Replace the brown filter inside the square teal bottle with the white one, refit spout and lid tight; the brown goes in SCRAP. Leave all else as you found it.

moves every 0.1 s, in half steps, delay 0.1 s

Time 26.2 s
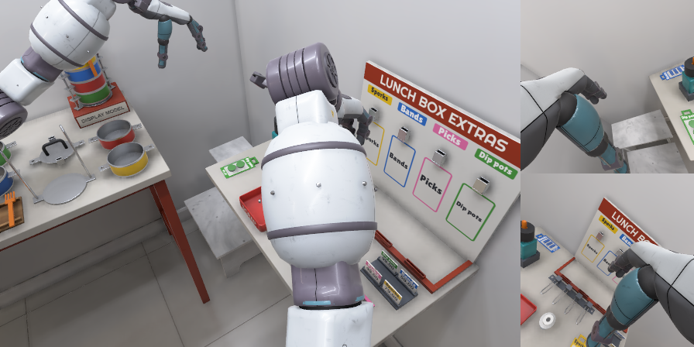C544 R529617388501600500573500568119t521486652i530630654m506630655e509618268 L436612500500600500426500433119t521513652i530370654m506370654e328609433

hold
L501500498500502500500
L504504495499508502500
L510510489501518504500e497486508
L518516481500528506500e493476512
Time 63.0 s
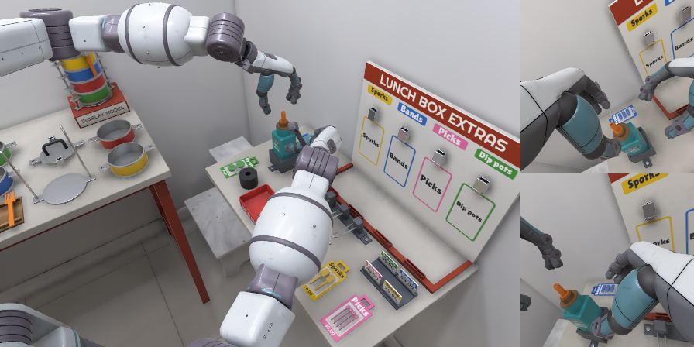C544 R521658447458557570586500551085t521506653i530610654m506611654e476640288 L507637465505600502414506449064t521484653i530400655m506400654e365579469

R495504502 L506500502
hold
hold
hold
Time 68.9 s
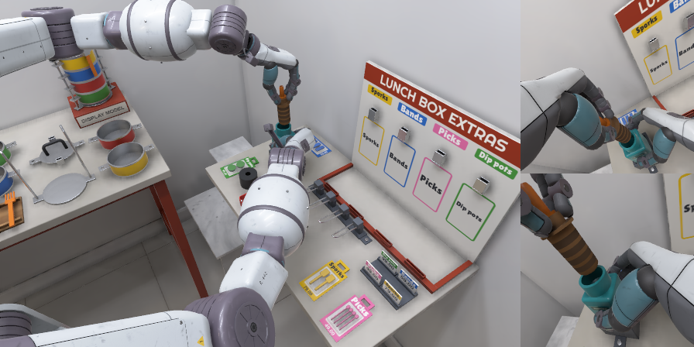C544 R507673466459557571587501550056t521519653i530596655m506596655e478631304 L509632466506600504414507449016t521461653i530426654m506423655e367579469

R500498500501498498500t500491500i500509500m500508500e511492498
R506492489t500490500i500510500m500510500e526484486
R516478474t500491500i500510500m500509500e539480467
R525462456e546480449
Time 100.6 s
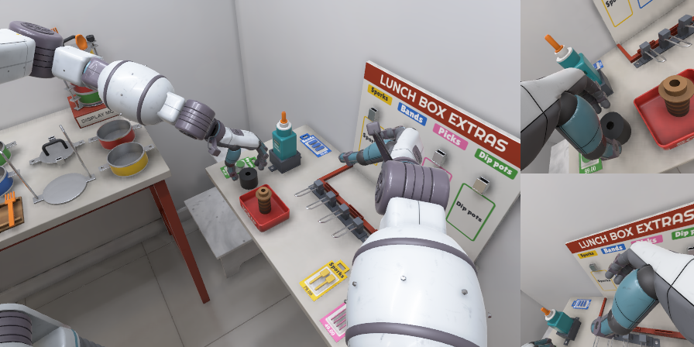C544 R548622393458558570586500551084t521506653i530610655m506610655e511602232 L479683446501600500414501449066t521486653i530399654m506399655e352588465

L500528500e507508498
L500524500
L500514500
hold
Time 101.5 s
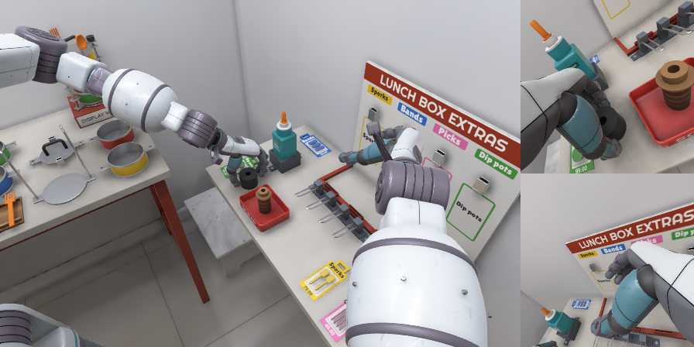C544 R548622393458558570586500551084t521506653i530610655m506610655e511602232 L479690446501600500414500449064t521484653i530400655m506400655e353591465

Lt500490500i500506500m500510500
Lt500496500i500505500m500505500
Lt500501500i500501500m500500499
Lt501489498i500509498m500503498
Lt502476495i499515497m500507498
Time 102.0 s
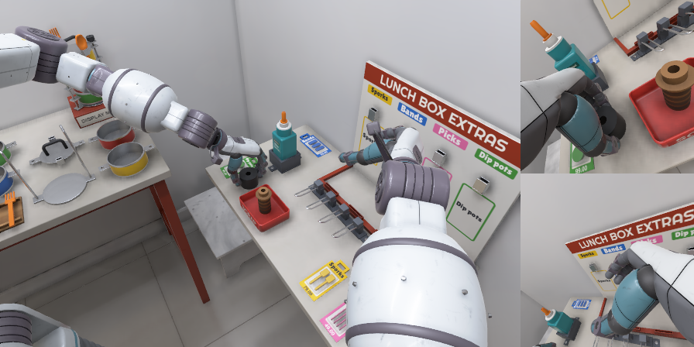C544 R548622393458558570586500551084t521506653i530610655m506610655e511602232 L479690446501600500414500449053t521480654i530406655m506407655e353590465

L500496500500498500500t503468493i499520496m500510498
L500480500500492500500i499520496
L502462501500482500500t503468492i500522495m501511497
L502448501500472500500
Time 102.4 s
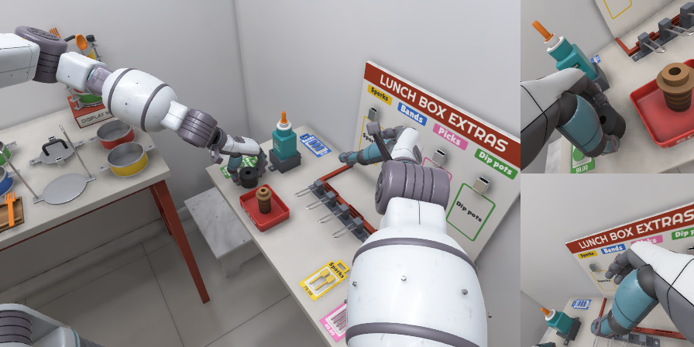C544 R548622393458558570586500551084t521506653i530610655m506610655e511602232 L479688446501600500415500447049t521477653i530407655m505409654e353590465

L504442501500466500500
L507438505501462503500
L511438506501462503500t502470493m500511498
L514438507500462500500t502471494i499521496m500510498
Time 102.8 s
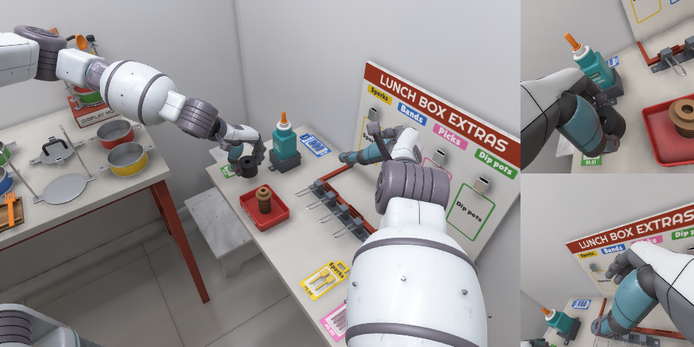C544 R548622393458558570586500551084t521506653i530610655m506610655e511602232 L480676446501600500430500428049t521477653i531407655m506409654e355590465

L516438510500460500500t502472494i499520496e536506500
L517438512501460503500t502474494i499518496e545508499
L521438514501460503500t502475495i499517497m500508498e548512496
L524440515501462503500t502477495i499516497e551514493
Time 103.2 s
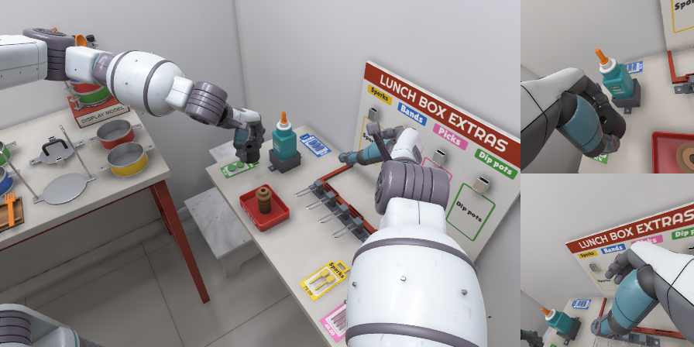C544 R548622393458558570586500551084t521506653i530610655m506610655e511602232 L483663448501600499454500411049t521477653i531408655m506409654e361591465

L528444517501462503500
L529446519501460503500t502478496i499516497
L532448522502460501500
L536450524502460501500t502476495
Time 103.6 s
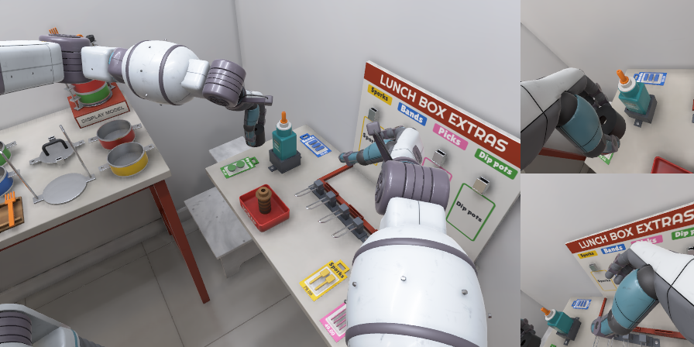C544 R548622393458558570586500551084t521506653i530610655m506610655e511602232 L488651452501600499481500402049t521477653i530407655m505409654e372594464

L536452524501460503500i499517497
L540454525499460502500e574504484
L541458528500462500500e573478492
L542466526502466501500e570442506
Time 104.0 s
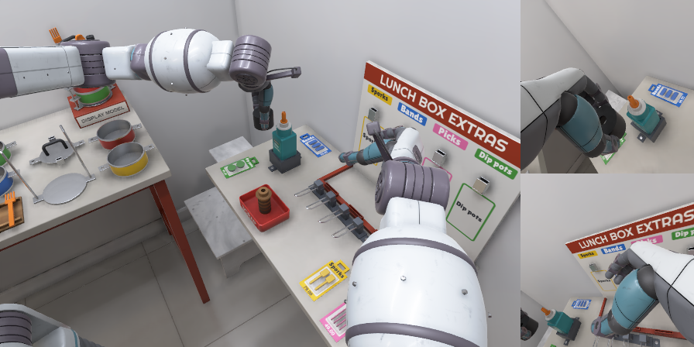C544 R548622393458558570586500551084t521506653i530610655m506610655e511602232 L495640457501600499510499401049t521477653i530408655m505409654e387597461

L537472526502468501500e565422513
L537480526500468500500e563424508
L542486530500466500500e565436498
L539498527500470500500e558450491
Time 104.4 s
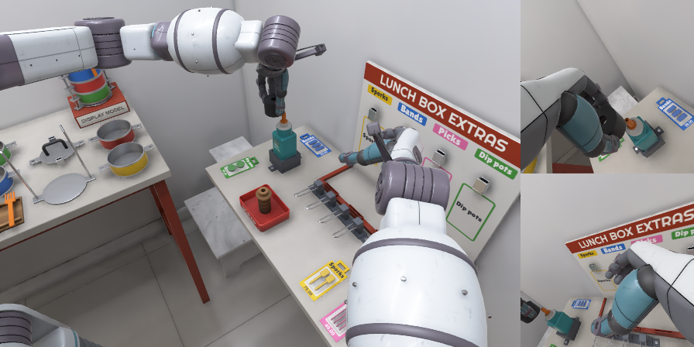C544 R548622393458558570586500551084t521506653i530610655m506610655e511602232 L503635463501600500535500406049t521478653i530408655m505409654e401583463

L524518517500478500500e539470491
L508530507500488500500e521482495
L501530503500494500500e511484500
L499524502e506484502
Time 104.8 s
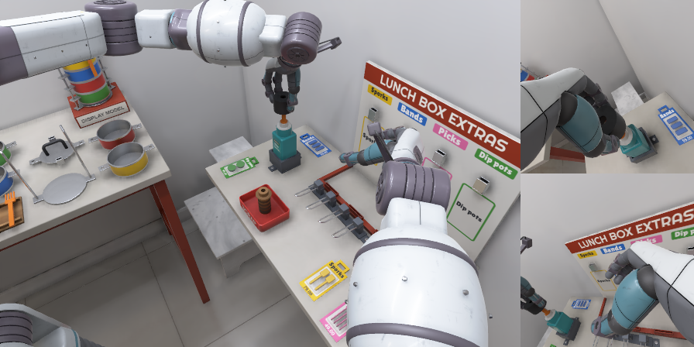C544 R548622393458558570586500551084t521506653i530610655m506610655e511602232 L509637467500600500550500414049t521478653i530408655m505409654e410575461

hold
hold
hold
hold
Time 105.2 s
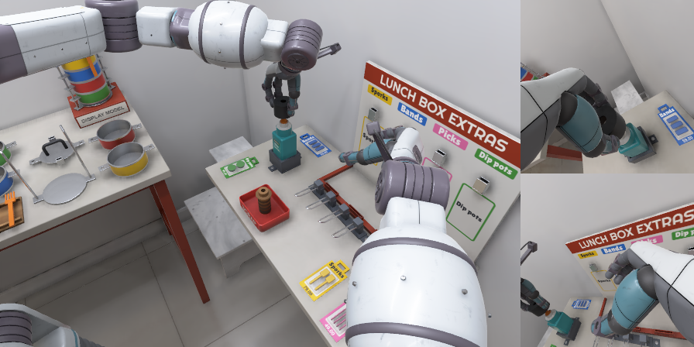C544 R548622393458558570586500551084t521506653i530610655m506610655e511602232 L509640468500600500551500414049t521478653i530408655m505409654e410573462

L501516496
L502530494
L499536496t501477495
L500530500502500501500
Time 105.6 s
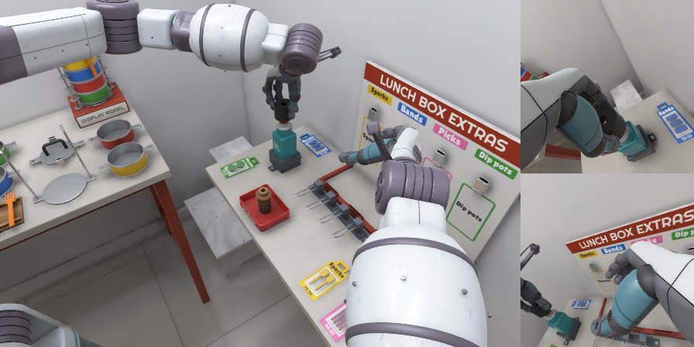C544 R548622393458558570586500551084t521506653i530610655m506610655e511602232 L509643467500600500551500414049t521478653i530408655m505409654e411575461

L500524500
L500524500
L500520500t502475495m501508498
L501516498
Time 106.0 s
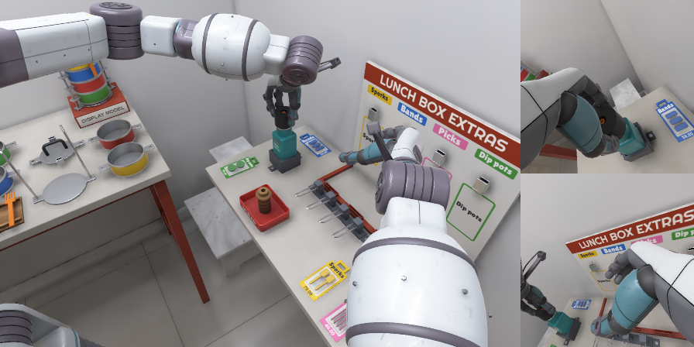C544 R548622393458558570586500551084t521506653i530610655m506610655e511602232 L509649467500600500551500414049t521478653i530408655m505409654e411578460

L501512498
L500512500
Li499517496
hold
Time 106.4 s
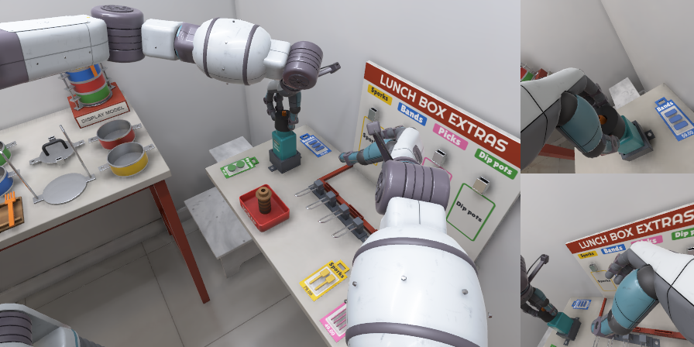C544 R548622393458558570586500551084t521506653i530610655m506610655e511602232 L509652467500600500551500414049t521478653i530408655m506409654e412579459

hold
L500498500
L500492500t502473494i500518496
L500492500
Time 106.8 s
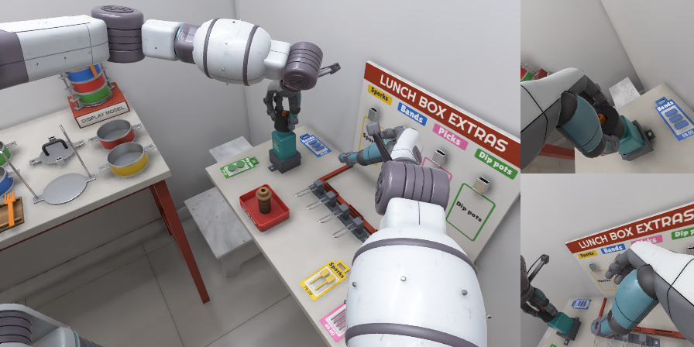C544 R548622393458558570586500551084t521506653i530610655m506610655e511602232 L509652467500600500551500414049t521478653i530408655m506409654e412579460

L498494499
hold
L500500500
L501506498t502474495i499517496e502496501
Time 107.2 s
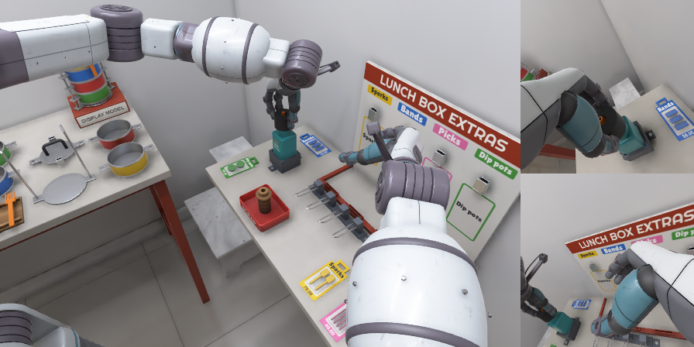C544 R548622393458558570586500551084t521506653i530610655m506610655e511602232 L509651467500600500551500414049t521478653i530408655m506409654e411579460

L501510498
L500508500
L500506500
hold
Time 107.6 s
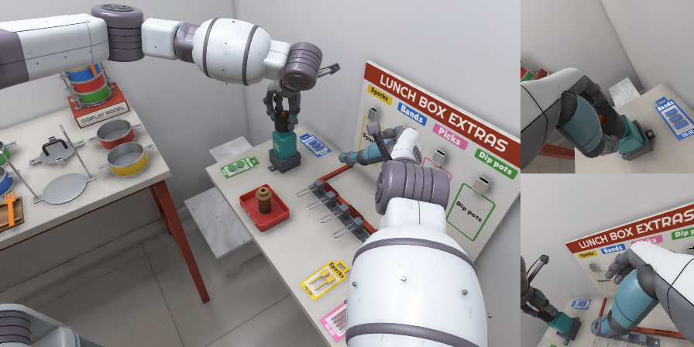C544 R548622393458558570586500551084t521506653i530610655m506610655e511602232 L509652467500600501551501414049t520478653i530408655m506409654e412579460

hold
hold
hold
L500502500500502500500t503476495
L500506500498506499500
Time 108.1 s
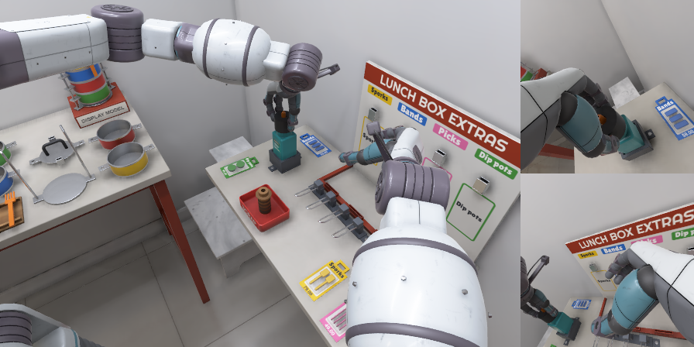C544 R548622393458558570586500551084t521506653i530610655m506610655e511602232 L509653467500600501551500414049t520478653i530408655m506409654e412579460

L500506500498512499500t502477496i499516497
L498504499500522500500
L500504500500556500500
L501504498498592499500e422470538
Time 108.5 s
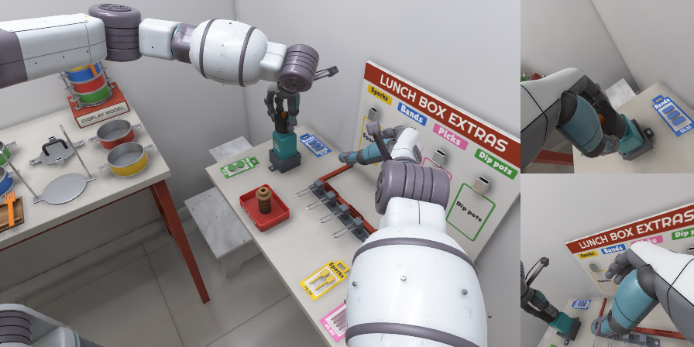C544 R548622393458558570586500551084t521506653i530610655m506610655e511602232 L509653467500600500543500410049t521478653i530408655m506409654e409578461

L497504497498610499500
L495506496499614497500e395464538
L497506497499614497500
L497506497496612499500
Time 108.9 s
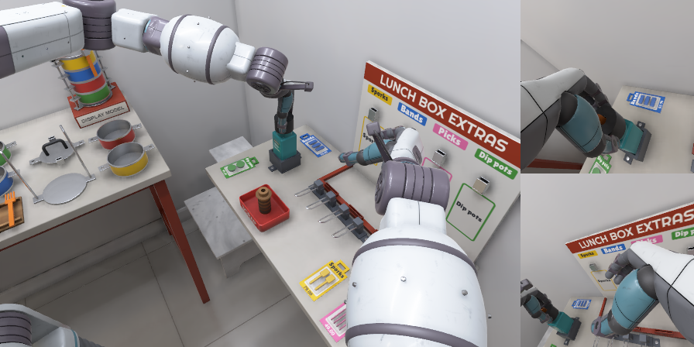C544 R547622393458558570586500551084t521506653i530610655m506610655e511602232 L509653466499600501471501404049t521478653i530408655m506409654e392572468

L496504499496598499500t502478496i499515497m501507499e424474517
L496504499497584497500
L496506499497576497500e465470509
L496504499496566499500m500507498
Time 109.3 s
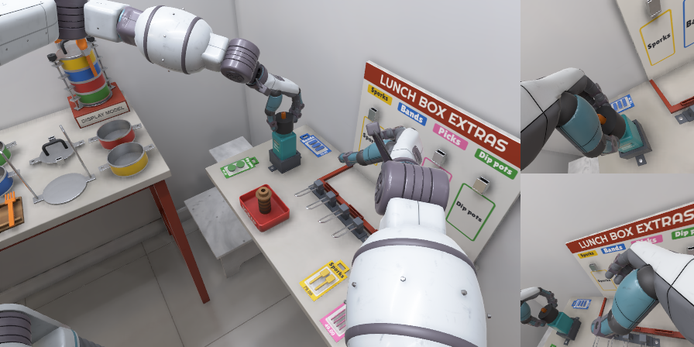C544 R548622393458558570586500551084t521506653i530610655m506610655e511602232 L509653466499600501415500448049t521478653i530408655m506409655e377566471

L497504501498556499500
L497506501498552499500
L497504501498552499500
L497504501498552499500
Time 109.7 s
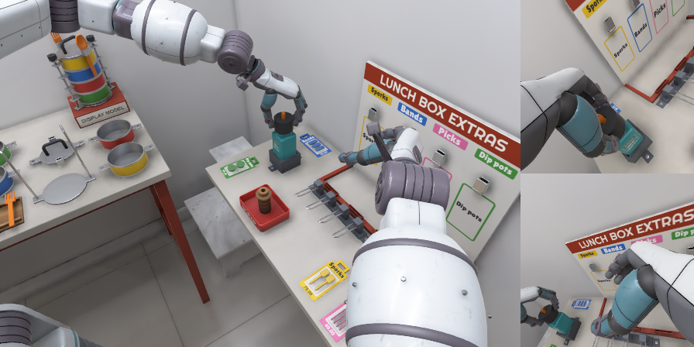C544 R548622393458558570586500551084t521506653i530610655m506610655e511602232 L509653466500600501401500489049t521478653i529408655m505409654e374562472

L499504504497550501500
L499504502497550501500
L500504500500552500500e519530494
L500504500500556500500e523546489
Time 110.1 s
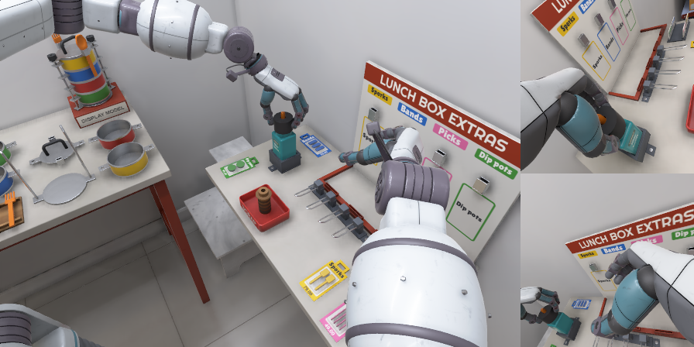C544 R548622393458558570586500551084t521506653i530610655m506610655e511602232 L508654466500600500404500526049t521478653i529408655m505409654e376564472

L499502502500566500500e536564483
L499502502499576502500e551572476
L499504502499584502500e575566470
L499504502499596502500
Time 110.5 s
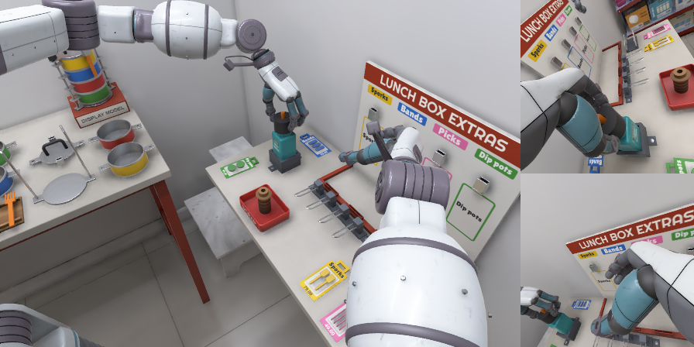C544 R548622393458558570586500551084t521506653i530610655m506610655e511602232 L508654466501600501427500568049t521478653i529408655m505409654e383576469

L500504500499592502500
L502504501499566502500
L500502500501536503500
L498502499501516503500
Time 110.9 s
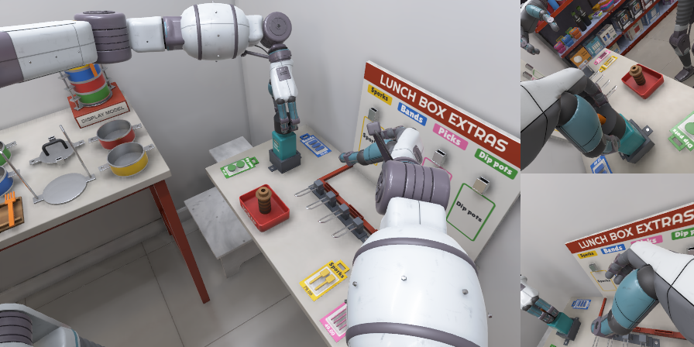C544 R548622393458558570586500551084t521506653i530610655m506610655e511602232 L508654466502600500478501598049t521478653i529408655m505409654e401582463

Lt501477496i500516497
hold
hold
L502502501499498502500t500486498i500509498m501504499
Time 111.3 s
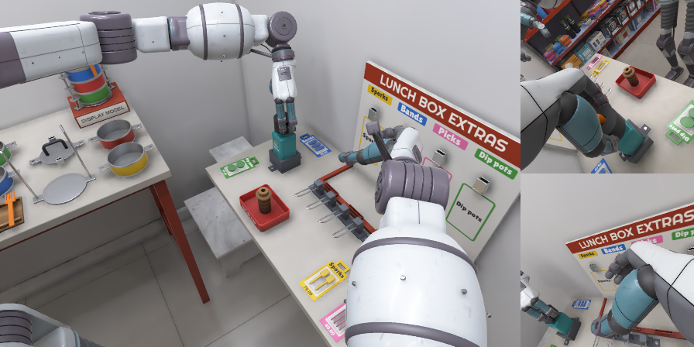C544 R548622393458558570586500551084t521506653i530610655m506610655e511602232 L508654466501600500485500599049t521478653i530408655m505409654e404582462

L502502501500496500500t500498500i500502500m500501500
L500502500500496500500t500501500i500499500m500499500
L500502500500494500500
L500502500500490500500t501500500i499499500m500499500
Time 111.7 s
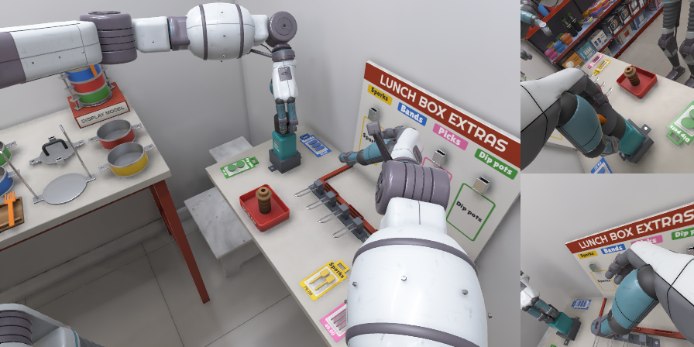C544 R548622393458558570586500551084t521506653i530610655m506610655e511602232 L508654466500600500483500599052t521480653i530407655m505408655e404582462

L500502500500482500500t501500500i499499500m500499500e477494511
L500502500500446500500t501503500i500496500m500495500
L500500500500410500500t500505500i500493500m500493500
L496496501499404497500i500495500e393478531
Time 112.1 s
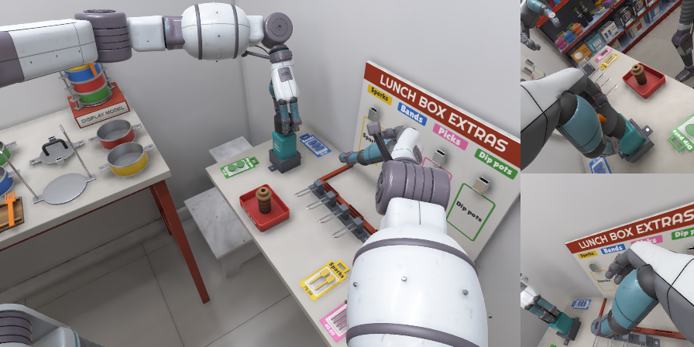C544 R548622393458558570586500551084t521506653i530610655m506610655e511602232 L509655466499600501464499593056t521481653i530405655m505406655e398581464

L496494499498412495500t500501500i500498500
L501498498499420497500e427466520
L501504498499432497500i500501500
L503502499501440498500t500499500
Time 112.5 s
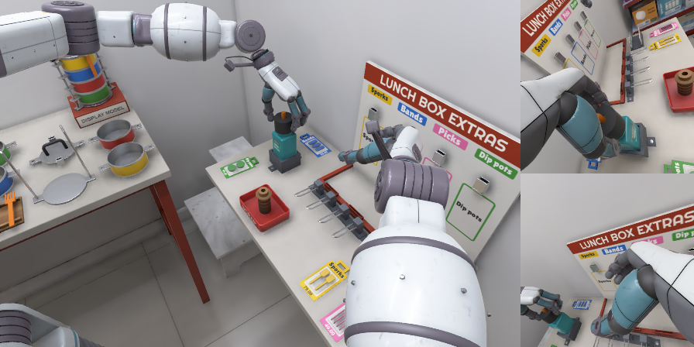C544 R547621393458558570586500551084t521506653i530610655m506610655e511602232 L508654466499600500414499551064t521484653i530400655m505400655e379576469

L500498500501444498500
L499498497501444498500e479478505
L498500499501444498500
L501498498501446498500
